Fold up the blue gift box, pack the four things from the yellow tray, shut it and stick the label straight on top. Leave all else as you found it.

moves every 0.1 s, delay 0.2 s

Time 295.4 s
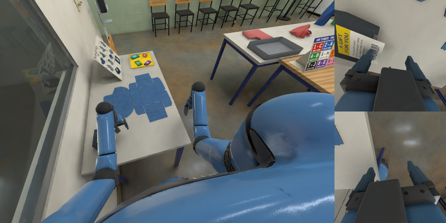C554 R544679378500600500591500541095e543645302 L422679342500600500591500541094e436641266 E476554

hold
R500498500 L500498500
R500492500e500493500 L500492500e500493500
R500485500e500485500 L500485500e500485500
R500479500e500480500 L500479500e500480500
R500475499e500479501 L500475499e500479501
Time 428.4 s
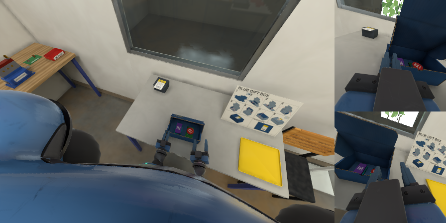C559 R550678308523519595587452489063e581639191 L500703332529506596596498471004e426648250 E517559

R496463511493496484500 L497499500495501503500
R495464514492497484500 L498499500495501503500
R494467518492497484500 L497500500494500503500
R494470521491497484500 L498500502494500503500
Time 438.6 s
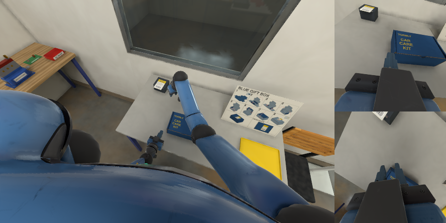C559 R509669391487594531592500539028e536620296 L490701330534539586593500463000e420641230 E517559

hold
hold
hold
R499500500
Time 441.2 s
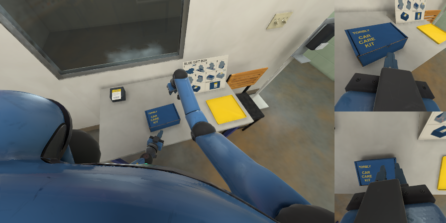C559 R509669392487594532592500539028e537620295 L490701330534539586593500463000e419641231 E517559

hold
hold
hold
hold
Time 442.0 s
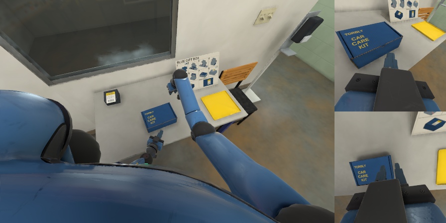C559 R508669392487594532592500539028e536620296 L490701330534539586593500463000e420641230 E517559

R501515500e500517500 L501515500e499516499
R501522500e500521500 L500521500e500521500
R500526500e500521500 L500525500e502522501
R499525500e500521500 L500525500e501522501
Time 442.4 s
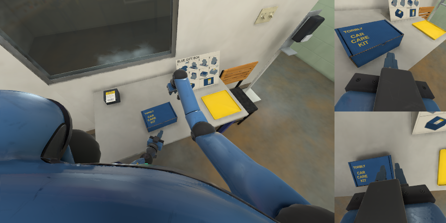C559 R508669392487594532592500539028e536621296 L490701330534539586593500463000e420642230 E517559

R499521500e500521500 L500522499e500521500
R500519500e500521500 L500520499e500520500
R500518499e500520500 L500519500e500520499
R501520499e500520500 L500520500e500520500
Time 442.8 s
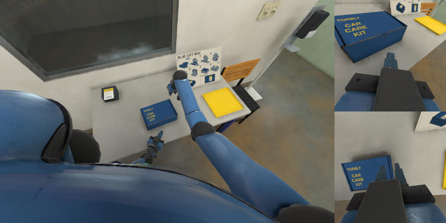C559 R508670392487594532592500539028e536620296 L490703330534539586593500463000e420641230 E517559

R500520500e500520500 L500520500e500520500
R500519500e500520500 L500519500e500520499
R500514500e500520500 L500515500e499519498
R500507500e500514500 L499508499e498513498
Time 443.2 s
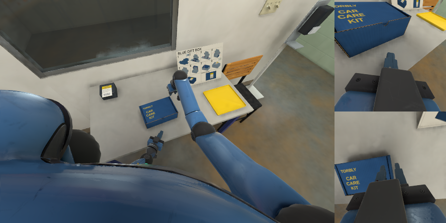C559 R508671392487594532592500539028e536621296 L490703330534539586593500463000e420642230 E517559

R500501500e500499500 L501501501500500500514
L501502500500500500505
R500503500 L500500500
hold
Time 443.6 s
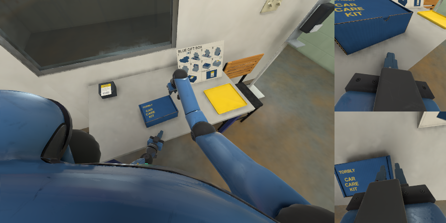C559 R509670391487594531592500539028e536620296 L490702330534539586593500463000e420641230 E517559

hold
E503500
E522495
E551489
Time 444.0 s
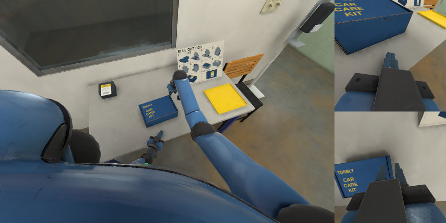C559 R508670391487594532592500539028e536620296 L490702330534539585593500463000e420641230 E517559

E578482
E589479
E578482
E550488
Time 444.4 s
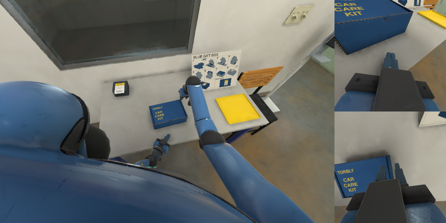C556 R544671384494594534599500517028e549621285 L512703329553539576582500443000e422642247 E530556

hold
hold
hold
hold
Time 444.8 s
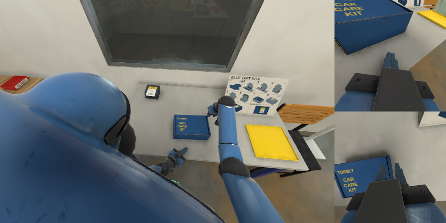C553 R576672370502594534600500495028e560622272 L533704323568539562567500426000e427643262 E543553

hold
hold
L495486505504499504508
L490471512509498508513
L487464517511497510500
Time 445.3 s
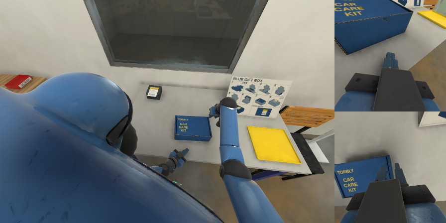C553 R577672369502594534600500495028e560622271 L532702324567539563567504426000e426642262 E543553

L486462521511496512520
L486464525510496513500
L485469528509496513507
L485474531509496514500
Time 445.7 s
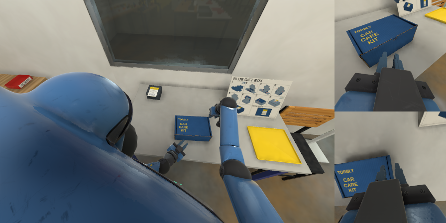C553 R577672370502594534600500495028e560622271 L526686333557539572568527432020e425640256 E543553

L486478534508496515508
L485483539507496516500
L484487542507497516506
L483490545506498516500
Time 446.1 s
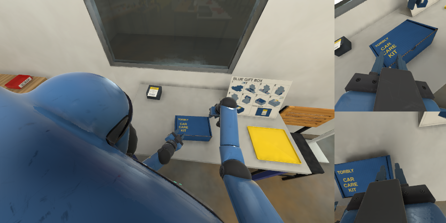C553 R577672370502594534600500495028e560622271 L520676348543541580564549440035e435643248 E543553

L481493547505498516500
L479495547505499515500
L477498546505500514500
L475500546504501514500
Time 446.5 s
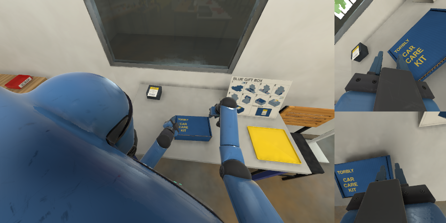C553 R577672369502594534600500495028e560622271 L512673368532543584551567447041e451648251 E543553

L474501545504501514500
L473502543504502514500
L471503541504502514500
L468504539505503513500
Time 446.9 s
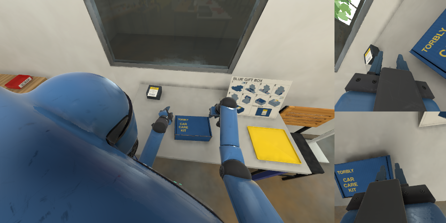C553 R577672369502594534600500495028e560622271 L501673388525543587535579450041e463652261 E543553

L466505537505503513500
L463505535505503513500
L462505533506503513500
L461505532506503513500
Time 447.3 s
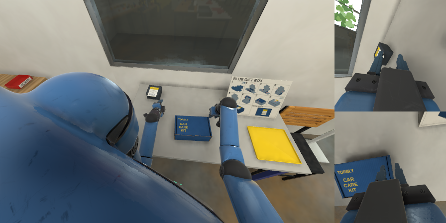C553 R577672369502594534600500495028e560622271 L484675407521540589514589457041e467654274 E543553

L460505530506503513500
L464505525506502511500
L471504520505500509500
L484502511
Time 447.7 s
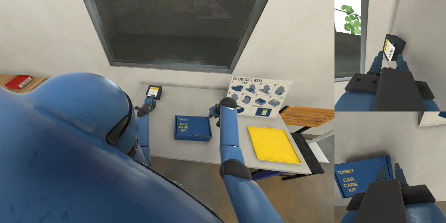C553 R577672369502594534600500495028e560622271 L469677419518536592498593464041e467653285 E543553

L495500503501500502500
hold
hold
L500500499
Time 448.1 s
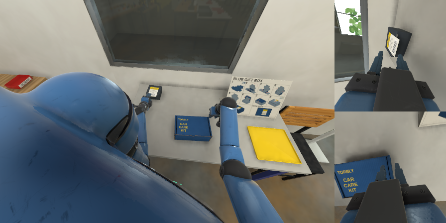C553 R577672369502594534600500495028e560622271 L465677422517534593494594467041e466653288 E543553

hold
L500505504
L501514511502500499500
L502519516503500499500
L503519518503501499500
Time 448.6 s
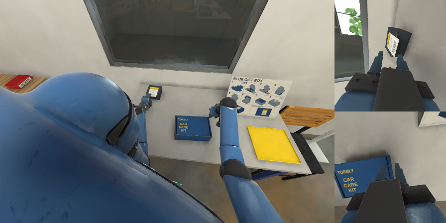C553 R577672370502594534600500495028e560622271 L465680424517533593494595468041e466653291 E543553

L503515518
L502509516501500500500
L503503515
L503501515
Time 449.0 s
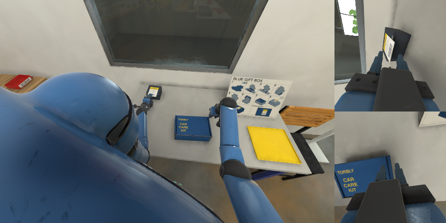C553 R577672369502594534600500495028e560622271 L466687431518530594495595471041e465651299 E543553

L502501512
hold
L500500501
L500499500500500500460
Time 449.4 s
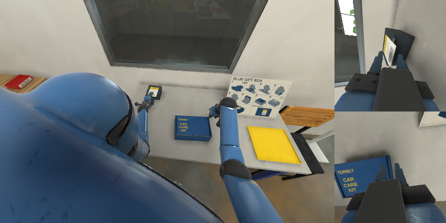C553 R577672369502594534600500495028e560622271 L467688437518529594495596471041e465650305 E543553

hold
hold
hold
hold
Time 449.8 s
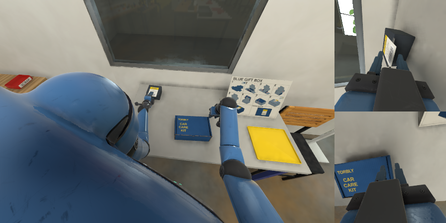C553 R577672369502594534600500495028e560622271 L467687437518529594495596471039e465650305 E543553

hold
hold
hold
L500501499
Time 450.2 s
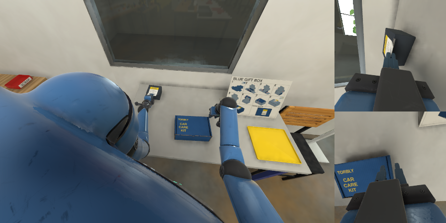C553 R577672370502594534600500495028e560622271 L467687437518529594495596472000e465649305 E543553

L500494500
L500486501498500500500
L500479501498500500500
L500477500498500501500
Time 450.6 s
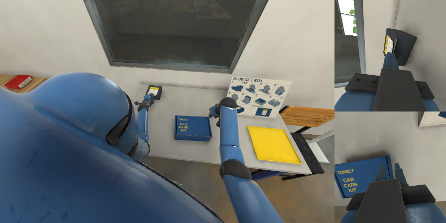C553 R577672369502594534600500495028e560622271 L467684437518530594495595470000e465650304 E543553

L500476499
L500475499499500500500
L499475498498500500500
L499477498
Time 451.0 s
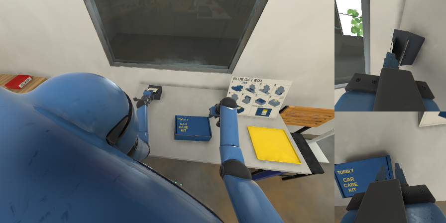C553 R577672370502594534600500495028e560622271 L467674437517533593494595468000e465650303 E543553

L499486498
L500495499500500500500
L500500500
hold
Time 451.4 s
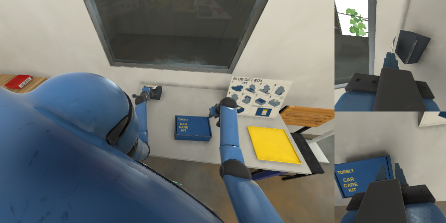C553 R577672370502594534600500495028e560622271 L467667437517534592494594466000e465650303 E543553

L502499498
L512496490501499500500
L523494481502498500500
L531493473
